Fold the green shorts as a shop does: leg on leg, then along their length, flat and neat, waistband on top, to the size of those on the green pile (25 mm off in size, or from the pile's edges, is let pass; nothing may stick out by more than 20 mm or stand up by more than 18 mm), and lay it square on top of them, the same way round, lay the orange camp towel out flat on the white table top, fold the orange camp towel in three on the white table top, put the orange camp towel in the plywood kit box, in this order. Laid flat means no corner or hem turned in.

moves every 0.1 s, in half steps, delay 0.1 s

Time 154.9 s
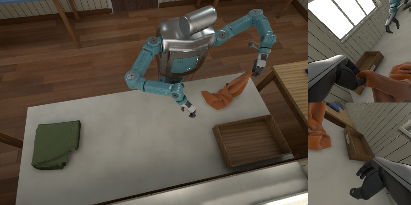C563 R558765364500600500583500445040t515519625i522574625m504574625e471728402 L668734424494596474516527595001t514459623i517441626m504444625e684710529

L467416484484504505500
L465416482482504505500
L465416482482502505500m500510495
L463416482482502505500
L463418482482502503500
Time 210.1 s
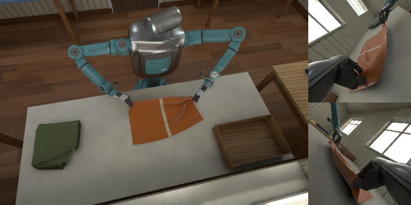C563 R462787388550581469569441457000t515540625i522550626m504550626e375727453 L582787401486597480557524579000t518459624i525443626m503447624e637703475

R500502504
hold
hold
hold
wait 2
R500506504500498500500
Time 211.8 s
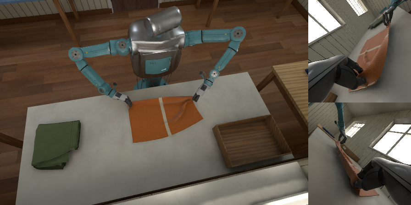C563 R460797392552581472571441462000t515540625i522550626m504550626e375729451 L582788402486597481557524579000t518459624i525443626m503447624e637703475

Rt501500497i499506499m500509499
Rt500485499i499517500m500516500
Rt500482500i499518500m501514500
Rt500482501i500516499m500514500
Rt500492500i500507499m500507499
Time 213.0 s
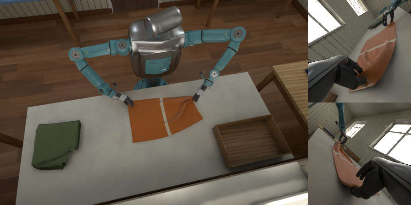C563 R459797393552581472572441463033t515523624i521570626m504571625e375729450 L582788402486597481557524579000t518459624i525443626m503447624e637703475

R478500505
R474498505
R470498502
R470498500
R472498496
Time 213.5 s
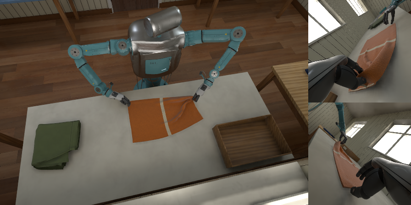C563 R453797394552581472572441463033t515523624i521570626m504571625e375726454 L582788402486597481557524579000t518459624i525443626m503447624e637703475

R474492493
R476484491
R479472487
R485462481t500501500i500498500
R495458476504494506500i500499500m500498500
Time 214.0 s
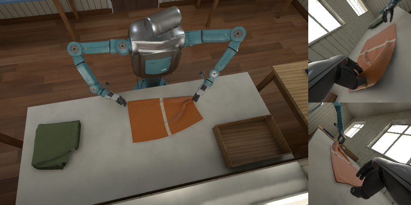C563 R446792391552581472572441463033t515523624i521570626m504571625e374724457 L582788402486597481557524579000t518459624i525443626m503447624e637703475

R506458472505488512500t500503500i500498500m500497500
R518456465507486514500t500505499i500496499m500498499
R526454459507484516500t500502500i500498500m500498500
R530456460505486514500t500503499i500497499
R532462464505488512500t501507499i500495499m500497500
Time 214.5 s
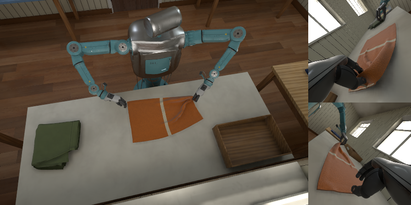C563 R450781383545588482582452469026t515527624i521567625m504568625e375721453 L582788402486597481557524579000t518459624i525443626m503447624e637703475

R526470471504492508500t500501500i500499500m500499500
R517480479504496506500t500504499i500497499m500498499
R511490491t499496501i500503501m500501500
hold
hold
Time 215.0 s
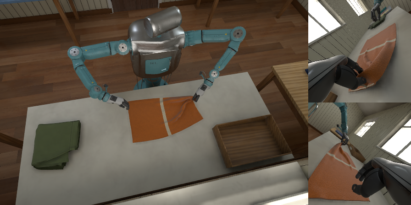C563 R454776378540591487586458472021t515529624i521565625m504566625e376726446 L582788402486597481557524579000t518459624i525443626m503447624e637703475

hold
hold
L496500500 B500502500
L490500497 B500504501
L486500495 B500506502
L482500493 B499508502
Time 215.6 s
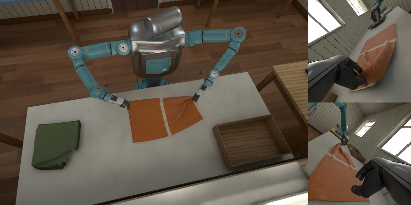C563 R456776378540591487586458472025t515527624i521566626m504567625e377726446 L582788402486597481557524579000t518459624i525443626m503447624e638703475

L476500491500502500500 B499510502
L470500490 B499512503
R500500498 L469500488500502500500e490496469 B499514504
L467500486e488498465 B499515504
L465498486e488502465 B499515504
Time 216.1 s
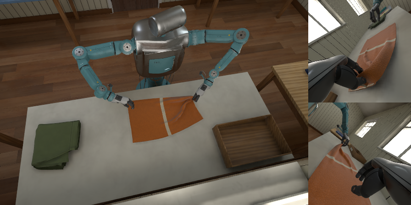C563 R463776379540591488587458473025t515527624i521566626m504567625e384726446 L582788402486597481557524579000t518459624i525443626m503447624e642703472

L465498486498502500500e488502467 B499514504
L465500488 B499514504
L465500488500502500500 B499514503
L469500488 B499513503
L472500490500502500500 B499511503
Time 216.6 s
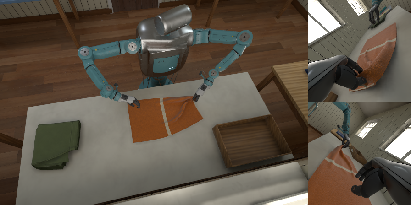C563 R473776381541591488587458474025t515527624i521566626m504567625e392726447 L582787402486597480557524579000t518459624i525443626m503447624e647703467

L478500493 B499509503
L482500493 B499508502
L488498495 B499506501
L494500498
hold
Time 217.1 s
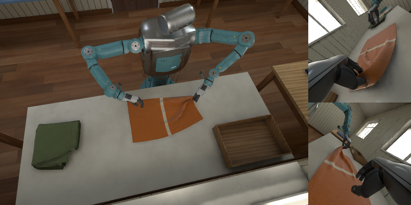C563 R478776382541591488587458475025t515527624i521566626m504567625e397726447 L582787402486597480556524579000t518459624i525443626m503447624e649703465

hold
hold
hold
R508500498500498502500m500499500
R518500495498496504500t500501500i500499500m500501500
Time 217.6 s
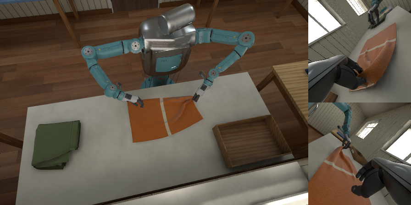C563 R478776382541591489587458475025t515527624i521566626m504567625e397726447 L582788402486597480557524579000t518459624i525443626m503447624e649703465

R532498492496494506500m500499500
R545498490496494508500m500501500
R559500487497492510500t501504499i500497499m500498500
R573500484497492510500t500501500i500499500
R587500483495492510500t500503500i500497500m500499500
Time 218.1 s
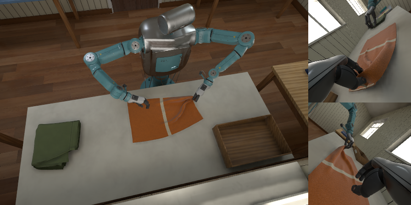C563 R489776379535593489591463482021t515529624i521564625m504566625e401733440 L582788402486597480557524579000t518459624i525443626m503447624e649703465

R595500481495492510500t500500501i501500500m500498500
R603498480495490510500t500504499i500497499
R607498480493490510500t500501500i500501500
R607498482493490512500i500501500
R605500484493490512500i500500501m500499500
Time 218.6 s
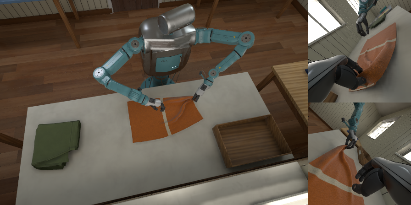C563 R515776374527595487595471491017t515531624i521563625m504564625e416744419 L582788402486597480557524579000t518459624i525443626m503447624e649703465

R603500486495490512500t500503500i500498500e592502435
R601500487495490512500t500501500i500499500m500498500
R599498489493490512500t500503499i500498499m500499500
R599502493493490510500t500499500i500499500m500498500
R601510493493490510500t500502500i500498500m499500500
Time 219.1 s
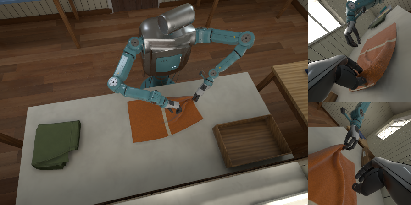C563 R542776370518597485598482502013t515533624i521561625m504562625e442745402 L582788402486597480557524579000t518459624i525443626m503447624e649703465

R604516494493490510500t500500501i500500501m500498500
R604524496495490510500t500503500i500498500
R602530498495490510500t501508497i500495498m500496499
R598534495493492510500t500499500i500499500m500499500
R590536497494492508500t500498500m500501500
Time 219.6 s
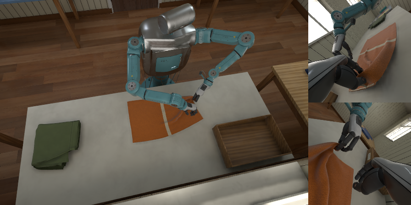C563 R569782369510598483599492511005t516538623i521558624m504559625e471744397 L582788402486597480557524579000t518459624i525443626m503447624e649703465

R576538500496492506500t499496502m500501501
R562538501496494506500t500498501
R544538500498496506500t500503499i500497499m500498500
R528534502498496504500t500501500i500499500m500499500
R518534503e522502507
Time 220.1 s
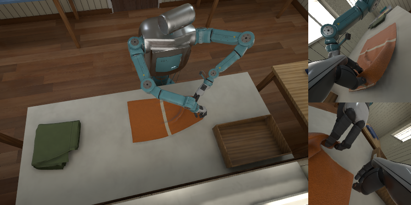C563 R585791369504598480599499517008t515535624i521558625m504559625e494744401 L582788402486597480557524579000t518459624i525443626m503447624e649703465

R512532503i500501500e512496503
R510528501t500499500e510498505
R506524500e508502504
R504520502e506502502
R502516500e504500502
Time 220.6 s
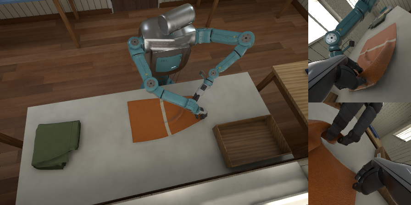C563 R588799369504598480598499518009t515534624i521559625m504559625e499745403 L582788402486597480557524579000t518459624i525443626m503447624e649703465

R500512500
R500508500
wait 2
Ri500501501
R500504498
R502504496498502500500
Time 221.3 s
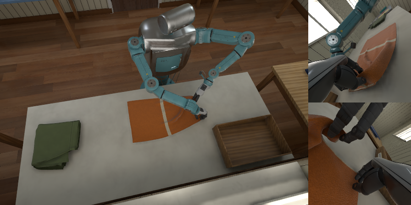C563 R588801369505598480598499518010t515534624i521558625m504559625e499745403 L582788402486597480557524579000t518459624i525443626m503447624e649703465

R503504490496502500500i501502501 L502502498502498500500
R505504486494502498500 L502502496502498498500
R507504482494504498500 L504504496502498498500
R507504480492506498500i500503500 L504504496502496498500
R509504478492506498500 L504504496504496498500
